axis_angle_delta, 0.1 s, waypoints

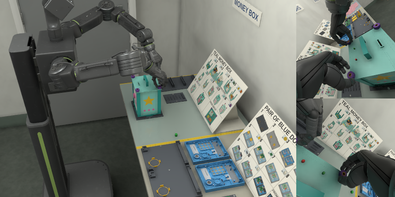R 531 -71 189, 0 -1 -100, 99 -12 0, 14, tips 13 25 104, 20 51 105, 5 53 105, -9 34 53, -18 33 48. L 531 68 199, 0 2 -100, -41 91 1, 24, tips 16 -21 105, 21 -60 106, 4 -57 105, -8 -33 51, -18 -33 45. Base. Camera 198 -1426 1092, 16 80 -58, 98 -21 -2

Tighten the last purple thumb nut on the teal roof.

right position: 0.0 0.0 0.0; gripper: 0.0; thumb: 0.0 1.0 -0.3; index: 0.0 -0.3 -0.1; middle: 0.0 -0.5 -0.2; ring: 0.0 0.0 -0.2; little: 0.1 0.1 -0.3
left position: -0.1 -0.1 -0.4; rotation: -0.08 -0.01 1.00 14.0; gripper: 2.8; thumb: -0.3 0.3 0.0; index: 0.0 -0.1 0.0; middle: 0.1 -0.2 0.1; ring: 0.0 -0.1 0.3; little: 0.0 -0.1 0.2
base: 0.0 0.0 0.0
